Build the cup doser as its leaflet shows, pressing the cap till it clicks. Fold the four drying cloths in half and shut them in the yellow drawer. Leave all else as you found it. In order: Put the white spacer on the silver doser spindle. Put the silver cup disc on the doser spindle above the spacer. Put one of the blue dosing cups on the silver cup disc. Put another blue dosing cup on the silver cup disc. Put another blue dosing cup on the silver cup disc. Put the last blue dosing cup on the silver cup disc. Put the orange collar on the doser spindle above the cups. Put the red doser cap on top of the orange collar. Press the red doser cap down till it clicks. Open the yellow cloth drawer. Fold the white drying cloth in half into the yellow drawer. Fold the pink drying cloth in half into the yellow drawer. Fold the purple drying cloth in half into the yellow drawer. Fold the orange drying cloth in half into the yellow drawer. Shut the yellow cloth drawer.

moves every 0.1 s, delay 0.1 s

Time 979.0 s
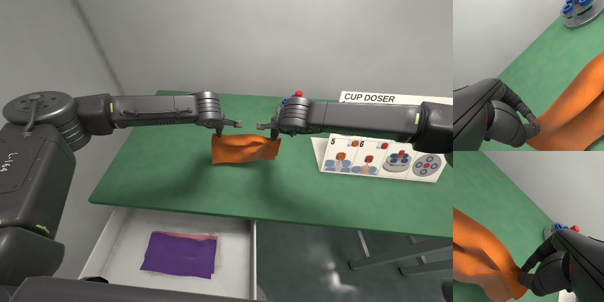C550 R540611359500600500508500600000t513535603i513548605m506538553r492536547l482535543e600548295 L494610363500600500491500400000t513466603i514454604m506462552r492464547l482465543e420556313 E505550

hold
hold
hold
hold
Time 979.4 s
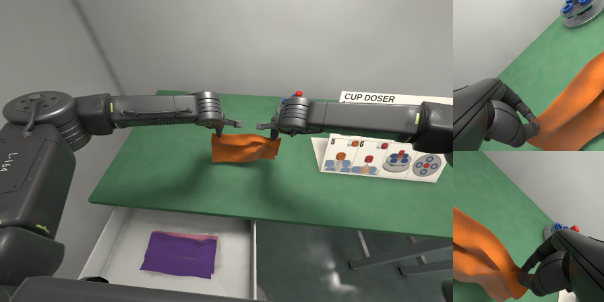C550 R540611359500600500508500600000t513535603i513548605m506538553r492536547l482535543e600548295 L494610363500600500491500400000t513466603i514454604m506462552r492464547l482465543e420556313 E505550

hold
hold
hold
hold
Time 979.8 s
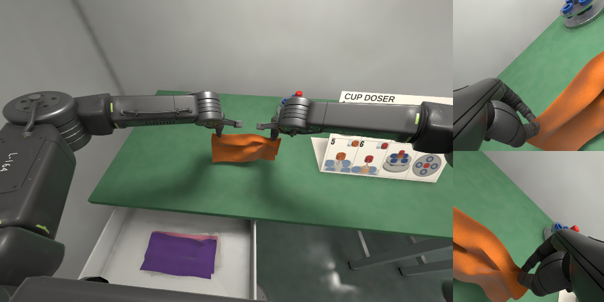C550 R540611359500600500508500600000t513535603i513548605m506538553r492536547l482535543e600548295 L494610363500600500491500400000t513466603i514454604m506462552r492464547l482465543e420556313 E505550

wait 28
B499501500
B494503500
R499499499 L499499499 B485508500
B476513500
